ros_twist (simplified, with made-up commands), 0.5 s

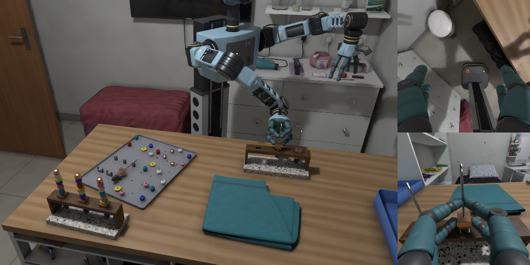R 587 -241 985, 64 -75 -16, -76 -65 -4, 0, tips 19 -8 130, 19 6 131, -19 19 131, -19 -17 131. L 562 186 1139, 0 0 -100, 0 -100 0, 112, tips 19 66 131, 19 -66 131, -19 -66 131, -19 66 131. Base. Camera 1225 -1138 1657, -67 53 -52, 62 78 0

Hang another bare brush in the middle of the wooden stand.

right_twist: {linear: {x: 0.000, y: -0.001, z: -0.019}, angular: {x: 0.01, y: 0.01, z: 0.00}}
right_gripper: {position: 0.000}
right_thumb: {thumb_x: 0.000, thumb_y: 0.000, thumb_z: 0.000}
right_index: {index_x: 0.000, index_y: 0.000, index_z: 0.000}
right_middle: {middle_x: 0.000, middle_y: 0.000, middle_z: 0.000}
right_ring: {ring_x: 0.000, ring_y: 0.000, ring_z: 0.000}
left_twist: {linear: {x: 0.000, y: 0.000, z: 0.000}, angular: {x: 0.00, y: 0.00, z: 0.00}}
left_gripper: {position: 0.112}
left_thumb: {thumb_x: 0.000, thumb_y: 0.000, thumb_z: 0.000}
left_index: {index_x: 0.000, index_y: 0.000, index_z: 0.000}
left_middle: {middle_x: 0.000, middle_y: 0.000, middle_z: 0.000}
left_ring: {ring_x: 0.000, ring_y: 0.000, ring_z: 0.000}
cmd_vel: {linear: {x: 0.000, y: 0.000}, angular: {z: 0.000}}
